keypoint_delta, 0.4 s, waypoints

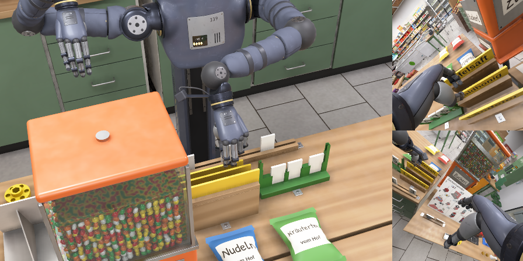R -331 773 1166, 0 100 0, 27 0 -96, 96, tips 15 -12 123, 21 106 124, 4 106 125, -13 107 122, -28 104 102. L 41 976 977, 2 100 -9, -32 9 94, 17, tips 15 -31 124, 24 -62 125, 7 -62 125, -10 -40 66, -22 -39 60. Base. Camera 2041, -3 67 75, 100 4 0

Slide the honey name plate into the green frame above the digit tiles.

R500500500 L466525488500500503502498494i500499500m500501500r500500500l500500500 B500500500
